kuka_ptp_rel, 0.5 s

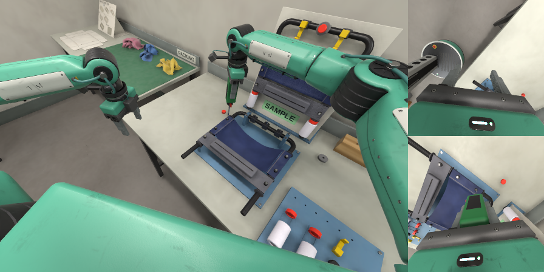R joints 96 0 -96 54 -81 89 -53, 710 53 1050, 0 0 -100, 96 28 0, 42. L joints 114 77 -110 128 -84 89 -41, 430 369 1050, 0 0 -100, 100 -1 0, 72. Torso joints 666. Base. Head 15 51. Camera 128 22 1451, 61 16 -78, 26 -97 0

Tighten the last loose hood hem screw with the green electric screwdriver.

R: PTP_REL {A1 1.31, A2 0.32, A3 0.71, A4 0.42, A5 0.65, A6 1.30, A7 -0.31}
R: GRIP(31.8)
L: PTP_REL {A1 0.11, A2 0.19, A3 0.06, A4 0.32, A5 -0.02, A6 0.09, A7 0.15}
